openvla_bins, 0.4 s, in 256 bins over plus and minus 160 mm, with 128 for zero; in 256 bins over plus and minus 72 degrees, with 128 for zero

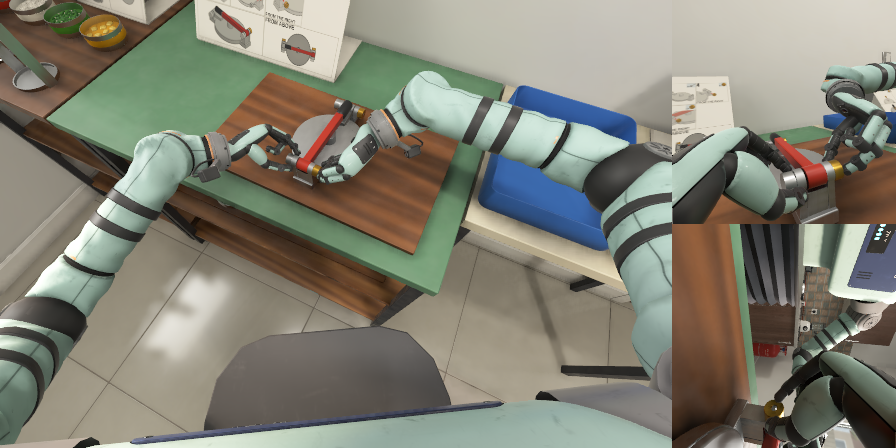R -23 -96 529, -72 10 69, -43 71 -55, 9, tips 8 22 104, 14 50 104, 5 37 58. L -85 -123 543, 75 38 54, -42 91 -6, 10, tips 15 -23 104, 13 -56 105, 5 -36 56. Base. Head -5 54. Camera 503, 1 -43 -90

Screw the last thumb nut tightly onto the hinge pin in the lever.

128 128 128 128 127 128 35 128 127 128 128 129 128 128 128 128 127 128 127 128 128 128 30 128 128 128 128 128 128 128 128 128 128 128 128 128 128
